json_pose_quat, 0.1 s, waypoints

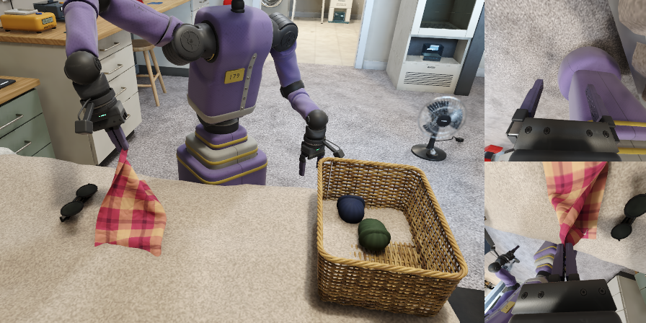R 240 -405 761, 14 24 -96, -48 -83 -28, 2. L 251 194 503, 0 0 -100, 0 -100 0, 68. Camera 978 -605 1148, -70 50 -51, 57 82 2
{"right": {"position": [0.240, -0.405, 0.761], "rotation": [0.135, -0.957, 0.254, -0.035], "gripper": 0.002}, "left": {"position": [0.251, 0.194, 0.503], "rotation": [0.001, -1.000, 0.000, 0.000], "gripper": 0.068}}

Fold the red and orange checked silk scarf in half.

{"right": {"position": [0.229, -0.380, 0.710], "rotation": [0.132, -0.957, 0.255, -0.034], "gripper": 0.000}, "left": {"position": [0.251, 0.194, 0.504], "rotation": [0.000, -1.000, 0.000, 0.001]}}
